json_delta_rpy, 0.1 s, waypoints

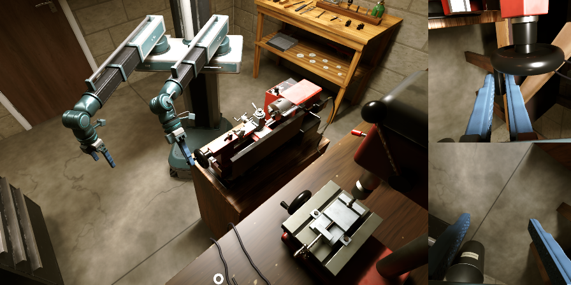R 744 -233 157, 0 0 -100, 31 95 0, 80. L 753 144 209, 45 43 -78, 56 55 63, 14. Camera 1275 336 942, -64 -12 -76, -12 99 -5

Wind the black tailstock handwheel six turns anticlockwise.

{"right": {"position": {"x": 0.6, "y": 0.9, "z": -0.2}}, "left": {"position": {"x": 7.7, "y": 5.9, "z": -12.9}, "rotation": {"roll": -3.5, "pitch": 3.9, "yaw": -0.2}, "grip": 0.12}}
